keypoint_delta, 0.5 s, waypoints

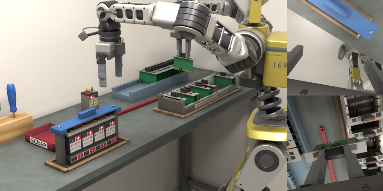R 170 494 2047, 1 100 3, 78 1 -63, 31. L -106 423 1441, 0 100 0, 35 0 94, 110. Base. Camera 687, 0 32 95, 100 1 0

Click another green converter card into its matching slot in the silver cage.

R599519480525500482479499518 L500500500
